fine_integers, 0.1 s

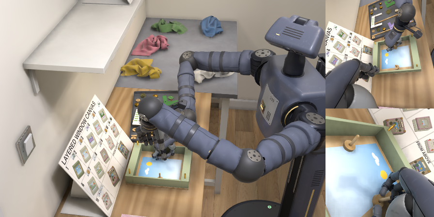R 516 -86 11, 4 -13 -99, 97 25 0, 9, tips 19 29 107, 18 62 108, 6 44 66, -10 41 59, -22 40 54. L 560 186 312, -17 20 -97, -19 95 23, 96, tips 15 12 123, 21 -106 124, 4 -106 125, -13 -107 122, -28 -104 102. Base. Camera 652 1139 1165, -9 -81 -59, -99 13 -2
51585,-8581,1130,18596,23946,-1193,884,1853,2919,10686,1824,6215,10802,632,4391,6564,-969,4140,5932,-2156,4046,5378,56047,18640,31188,3137,-29601,-3290,9600,1504,1197,12309,2112,-10565,12424,401,-10619,12530,-1257,-10691,12154,-2816,-10436,10223,0,0,0

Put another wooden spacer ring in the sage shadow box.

51546,-8423,810,18579,23954,-1225,576,1821,3099,10537,1875,5869,10670,641,4379,6684,-974,4153,5920,-2132,4047,5368,56120,18695,31125,3164,-29594,-3293,9600,1503,1197,12309,2112,-10564,12424,401,-10618,12530,-1257,-10691,12154,-2816,-10436,10223,0,0,0
